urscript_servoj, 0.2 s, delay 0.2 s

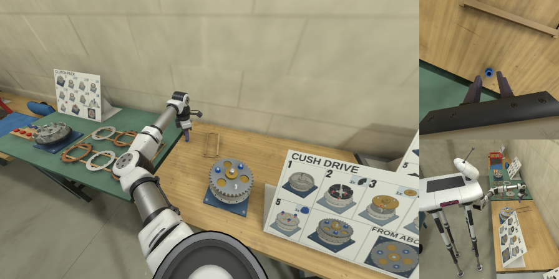R joints -47 82 75 71 103 101 45, 851 143 890, 0 0 -100, -91 -40 0, 33. Torso joints 619. Base. Camera 253 1 1416, 73 1 -68, 1 -100 0
servoj([-0.8228, 1.4228, 1.3173, 1.2319, 1.7966, 1.7612, 0.7854])
rq_move(178)
set_torso([0.619])
set_base([0.000, 0.000, 0.0000])

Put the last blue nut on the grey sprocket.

servoj([-0.8293, 1.3927, 1.3441, 1.2360, 1.8174, 1.7209, 0.8162])
rq_move(185)
